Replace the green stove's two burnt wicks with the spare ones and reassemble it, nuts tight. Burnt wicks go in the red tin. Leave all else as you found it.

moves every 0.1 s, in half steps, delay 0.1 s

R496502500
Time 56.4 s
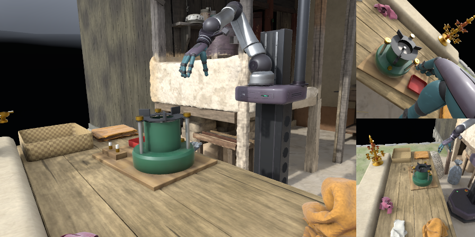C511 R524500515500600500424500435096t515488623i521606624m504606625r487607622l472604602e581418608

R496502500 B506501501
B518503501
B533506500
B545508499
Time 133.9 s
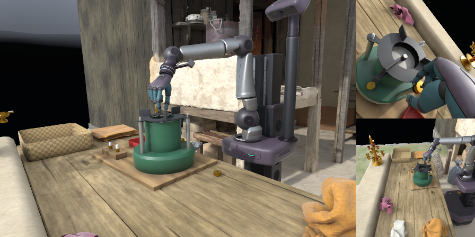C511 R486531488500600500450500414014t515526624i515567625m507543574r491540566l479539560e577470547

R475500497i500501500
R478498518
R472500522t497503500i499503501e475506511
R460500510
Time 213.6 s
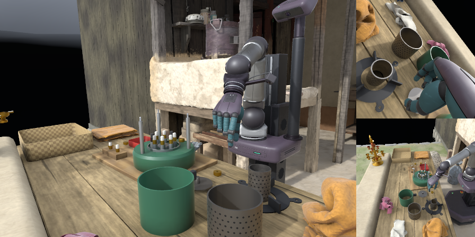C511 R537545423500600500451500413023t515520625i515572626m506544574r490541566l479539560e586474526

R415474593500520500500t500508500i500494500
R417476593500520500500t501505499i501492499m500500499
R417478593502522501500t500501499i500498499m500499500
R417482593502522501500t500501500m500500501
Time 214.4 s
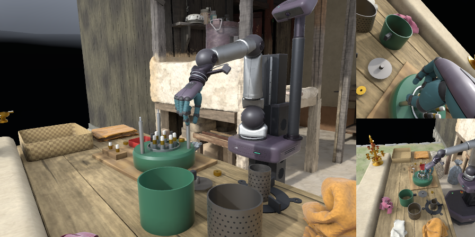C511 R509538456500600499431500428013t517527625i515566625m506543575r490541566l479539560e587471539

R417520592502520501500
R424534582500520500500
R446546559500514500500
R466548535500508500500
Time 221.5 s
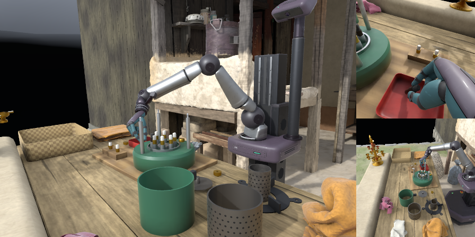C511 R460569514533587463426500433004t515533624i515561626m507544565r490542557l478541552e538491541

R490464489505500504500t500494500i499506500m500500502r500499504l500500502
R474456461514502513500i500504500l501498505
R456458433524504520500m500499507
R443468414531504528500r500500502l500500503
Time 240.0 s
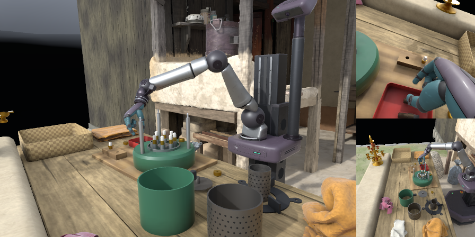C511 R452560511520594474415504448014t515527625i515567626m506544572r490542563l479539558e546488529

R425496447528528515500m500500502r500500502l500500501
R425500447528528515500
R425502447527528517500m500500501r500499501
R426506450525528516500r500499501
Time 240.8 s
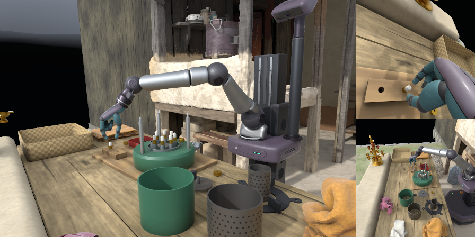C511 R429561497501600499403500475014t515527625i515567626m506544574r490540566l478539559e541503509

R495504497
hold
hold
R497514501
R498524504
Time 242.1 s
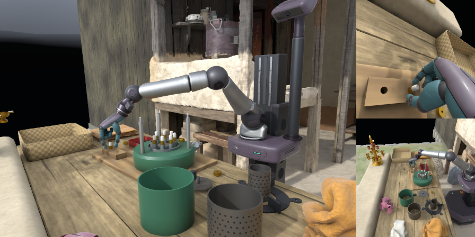C511 R429570497500600500403500476014t515527625i515567626m506544574r490540566l478539559e541505507

Rt500506500i500494500
R496506498
Rt500506500i500493500
Rt500505500i501493500
Rt500505500i501493500
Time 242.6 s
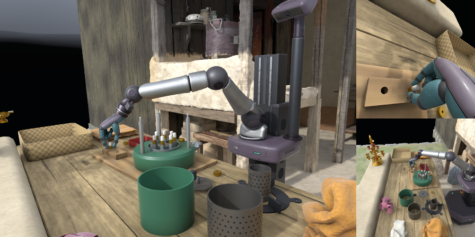C511 R429570497500600500403500476004t515533625i515560626m506544574r490540566l478539559e541505507

R497502501t501503499i501495499
Rt501508497i501492496m500500498r500501498l501500498
Rm500500497r500500497
Rt501511497i502490497m500500497r500500497l501500497
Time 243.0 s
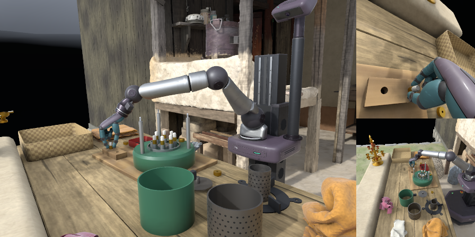C511 R429570497500600500403500476003t515533624i516559625m506544572r490540564l479539558e541505507

R498500499t501510498m500500497r500500497
R498484499m500500497r500500497l500500498
R498466499i501490497m500500497r500500497l500500498
R498448499
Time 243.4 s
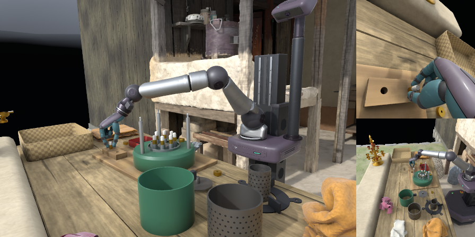C511 R429567497500600500403500476003t515534625i516559626m506544568r490540561l479539555e541504507

R504440497m500500497r500501498l500501498
R523438484
R550442468
R577452450m500500498r500501498l500501499
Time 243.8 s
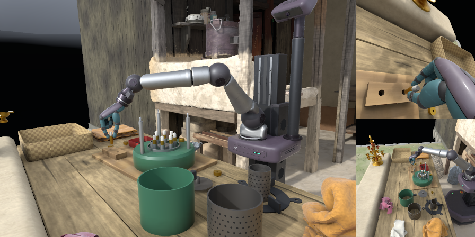C511 R433556494500600500403500476003t515534625i516559626m506544566r490541559l479540553e546500507

R591458443e599452473
R598466438e605456474
R602470437e606462477
R603476436
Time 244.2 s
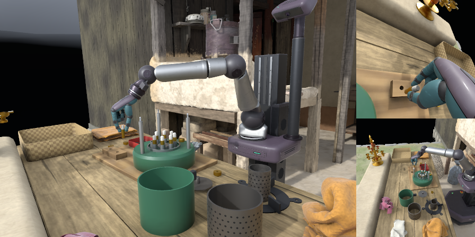C511 R450549483499600500403499476003t515534625i516559626m507544564r490542557l478541552e563492503

R604480434
R604486434
R599494438
R581508450
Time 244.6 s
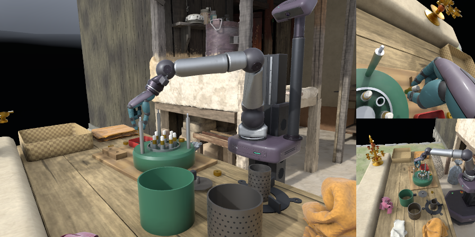C511 R469546471499600500403499476003t515534625i516559626m507544564r490542557l478541552e580488502

R557516463
R530518479e536502490
hold
hold
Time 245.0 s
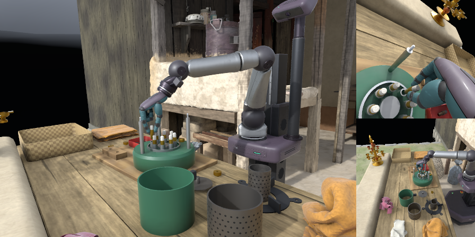C511 R477548467499600500403499476003t515534625i516559626m507544564r490542557l478541552e586487500

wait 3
R496504500
R496508500
R496512500
R496516500
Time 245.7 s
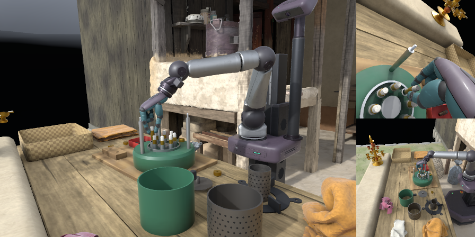C511 R477548466500600500403500476003t515534625i516559626m507544564r490542557l478541552e586488500

R496516500
R497516501
R497516501
R498518499
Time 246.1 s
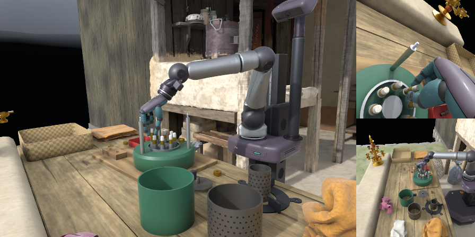C511 R477551467500600500403500476003t515534625i516559626m507544564r490542557l478541552e586488500

R496518498
R496516498
R497516501
R497516501
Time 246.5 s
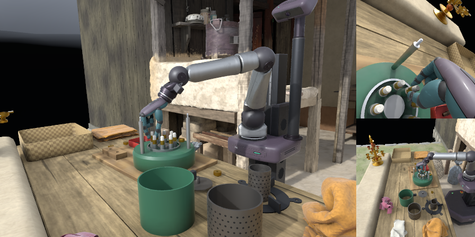C511 R477553466500600500403500476003t515534625i516559626m507544564r490542557l478541552e585488499

R497514501
hold
hold
hold
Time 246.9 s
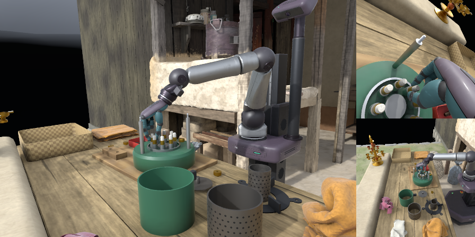C511 R477555467500600500403500476003t515534625i516559626m507544564r490542557l478541552e585488499

Rt501508498i501493498
Rt500503499i500498499
Rt500499500i500501500
R496498498t500497500i500503500
R498482499t500495500i499505500
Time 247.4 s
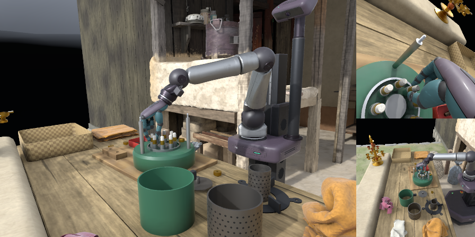C511 R477555467500600500403500476005t515532625i516560626m507544564r490542557l478541552e585488499

R501464498t500492499i499508499m500499504r500500503l500499502
R516448485500492500500t500496499i499505499m500500504r500499504l501498503
R537444469500486500500m500500504l501498503
R562452447500476500500r500498504l501498503e545480526
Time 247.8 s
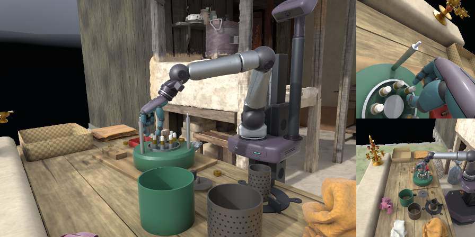C511 R479548465500600500403500474014t515526624i515567625m507544568r490541560l479539555e588486502

R582468433501470498500t500501500m500500502l500500502e553480527
R593484424501466498500i500499500m500500502r500499503l500500502e553480527
R596492421501464498500m500500502e548482529
R597500420500464500500m500500502l500500502e545484527
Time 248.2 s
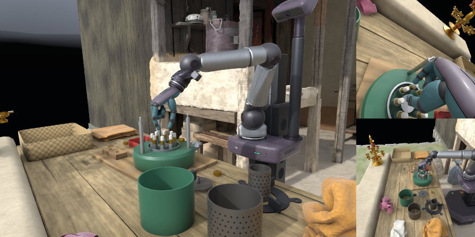C511 R493542453500600500410500457013t515527624i515567625m507544570r491539564l479539558e596483506

R597504420498464499500m500500502r500501501e540488523
R597508420498464499500m499500502
R596510421499464497500m499500502r500501501
R597514420501464498500m500500502
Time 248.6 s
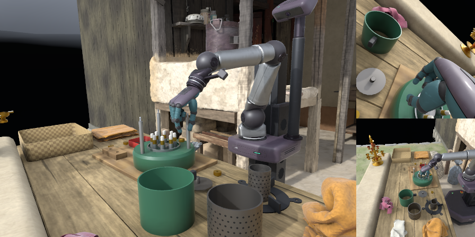C511 R511542439500600500421500438013t515527624i515567625m506543572r491540565l479539559e601481510

R597516420500464500500m500500502
R596518421500464500500
R596520421500464500500e521508492
R596524421500464500500e520512485
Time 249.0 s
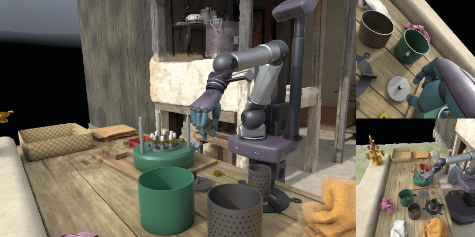C511 R528545425500600500437500423013t515527624i515567625m506543574r491540566l479539559e603481510

R596528421499464497500e518514480
R596530423499466497500
R589532427498466499500
R572536441500472500500
